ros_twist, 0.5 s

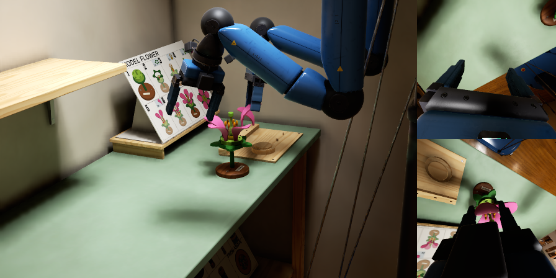R 395 -85 197, 6 21 -98, -59 80 13, 53. L 412 266 278, 34 5 -94, -68 -68 -28, 94. Base. Camera -217 1380 665, 44 -83 -34, -89 -45 -4

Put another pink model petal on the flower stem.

right_twist: {linear: {x: 0.007, y: 0.006, z: -0.023}, angular: {x: 0.00, y: 0.00, z: 0.00}}
right_gripper: {position: 0.043}
left_twist: {linear: {x: 0.000, y: 0.000, z: 0.000}, angular: {x: 0.00, y: 0.00, z: 0.00}}
left_gripper: {position: 0.094}
cmd_vel: {linear: {x: 0.000, y: 0.000}, angular: {z: 0.000}}
